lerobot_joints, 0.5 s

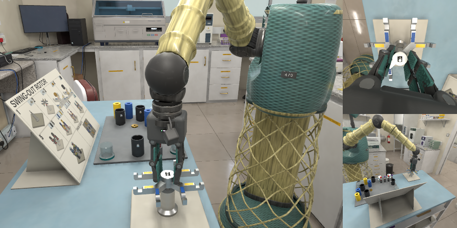R joints 124 4 6 70 -8 -55 -10, 930 -218 129, 0 1 -100, 27 -96 -1, 34. Torso joints 680. Camera 1387 5 475, -84 -40 -37, -43 90 1
{"j1.pos": 124.3, "j2.pos": 3.8, "j3.pos": 6.0, "j4.pos": 70.2, "j5.pos": -8.4, "j6.pos": -54.8, "j7.pos": -10.4, "grip.pos": 30, "t1.pos": 679.8}

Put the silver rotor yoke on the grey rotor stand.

{"j1.pos": 123.5, "j2.pos": 3.7, "j3.pos": 5.9, "j4.pos": 70.2, "j5.pos": -8.4, "j6.pos": -54.1, "j7.pos": -10.3, "grip.pos": 0, "t1.pos": 679.9}
